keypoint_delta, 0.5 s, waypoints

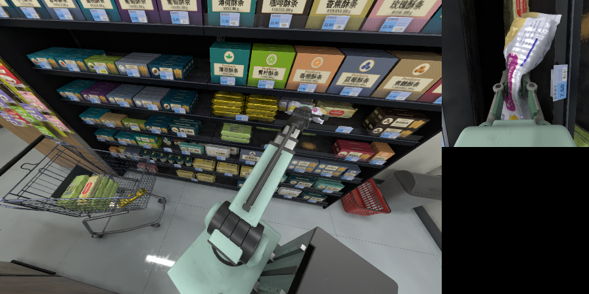R 487 477 710, 58 34 74, -8 93 -36, 20. Base. Camera 1651, 0 75 67, 100 0 0

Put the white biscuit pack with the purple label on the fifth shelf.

R517523586500523494500512491 B500500500
